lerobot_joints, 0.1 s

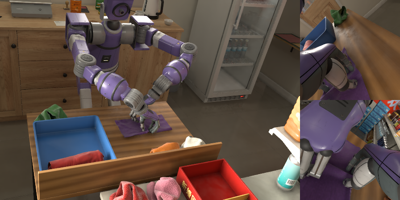R joints 116 9 -97 51 122 -57 -60, 607 58 16, 0 0 -100, 0 100 0, 20, tips 15 28 125, 21 64 125, 4 64 125, -12 66 121. L joints 121 40 -105 97 110 -42 -47, 512 47 16, 8 0 -100, 0 100 0, 24, tips 15 -26 124, 21 -63 125, 4 -66 125, -13 -62 122. Torso joints 338. Base. Camera 1686 -533 927, -75 40 -52, 38 91 16
{"right_j1.pos": 116.0, "right_j2.pos": 9.1, "right_j3.pos": -97.2, "right_j4.pos": 50.6, "right_j5.pos": 122.4, "right_j6.pos": -57.2, "right_j7.pos": -60.3, "right_grip.pos": 21, "right_thumb_x.pos": 14.9, "right_thumb_y.pos": 28.4, "right_thumb_z.pos": 124.9, "right_index_x.pos": 21.2, "right_index_y.pos": 63.6, "right_index_z.pos": 125.4, "right_middle_x.pos": 4.0, "right_middle_y.pos": 63.9, "right_middle_z.pos": 125.2, "right_ring_x.pos": -12.0, "right_ring_y.pos": 66.1, "right_ring_z.pos": 121.2, "left_j1.pos": 121.5, "left_j2.pos": 39.9, "left_j3.pos": -105.1, "left_j4.pos": 97.1, "left_j5.pos": 110.5, "left_j6.pos": -42.3, "left_j7.pos": -46.8, "left_grip.pos": 25, "left_thumb_x.pos": 15.1, "left_thumb_y.pos": -25.7, "left_thumb_z.pos": 124.1, "left_index_x.pos": 20.7, "left_index_y.pos": -62.9, "left_index_z.pos": 124.8, "left_middle_x.pos": 3.9, "left_middle_y.pos": -66.0, "left_middle_z.pos": 124.9, "left_ring_x.pos": -12.6, "left_ring_y.pos": -61.7, "left_ring_z.pos": 122.1, "t1.pos": 338.0, "forward.pos": 0.0, "left.pos": 0.0, "turn_left.pos": 0.0}

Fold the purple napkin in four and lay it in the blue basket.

{"right_j1.pos": 115.8, "right_j2.pos": 9.3, "right_j3.pos": -97.2, "right_j4.pos": 50.9, "right_j5.pos": 122.3, "right_j6.pos": -57.0, "right_j7.pos": -60.2, "right_grip.pos": 11, "right_thumb_x.pos": 15.0, "right_thumb_y.pos": 33.9, "right_thumb_z.pos": 124.3, "right_index_x.pos": 21.2, "right_index_y.pos": 58.6, "right_index_z.pos": 125.4, "right_middle_x.pos": 4.0, "right_middle_y.pos": 58.9, "right_middle_z.pos": 125.1, "right_ring_x.pos": -12.0, "right_ring_y.pos": 62.1, "right_ring_z.pos": 121.2, "left_j1.pos": 121.4, "left_j2.pos": 39.2, "left_j3.pos": -105.1, "left_j4.pos": 96.7, "left_j5.pos": 110.2, "left_j6.pos": -42.2, "left_j7.pos": -46.3, "left_grip.pos": 18, "left_thumb_x.pos": 15.1, "left_thumb_y.pos": -29.7, "left_thumb_z.pos": 124.0, "left_index_x.pos": 20.7, "left_index_y.pos": -60.0, "left_index_z.pos": 124.8, "left_middle_x.pos": 3.9, "left_middle_y.pos": -62.0, "left_middle_z.pos": 124.9, "left_ring_x.pos": -12.6, "left_ring_y.pos": -55.7, "left_ring_z.pos": 122.1, "t1.pos": 337.9, "forward.pos": -0.1, "left.pos": 0.1, "turn_left.pos": 0.0}
